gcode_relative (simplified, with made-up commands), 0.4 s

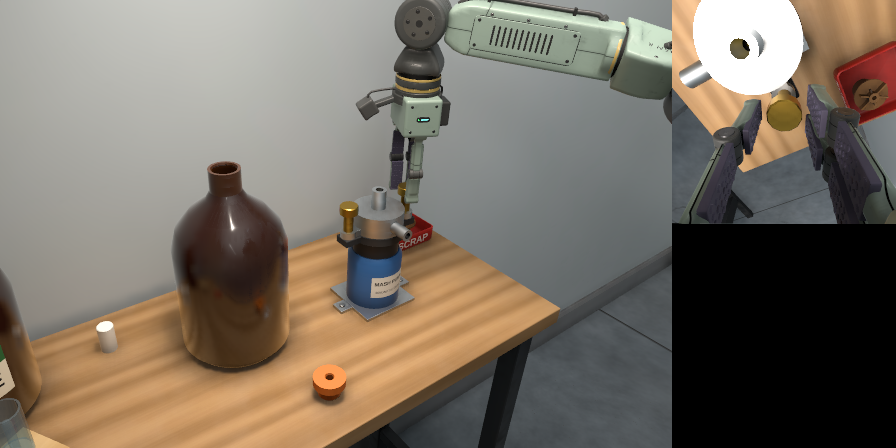R 761 117 190, 0 0 -100, 98 -19 0, 37. Base. Camera 50 493 584, 81 -30 -51, -33 -94 3

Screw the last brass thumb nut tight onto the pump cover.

G91 G1 X0.0 Y-0.2 Z0.4 A0.1 B0.0 C47.3 S37.1
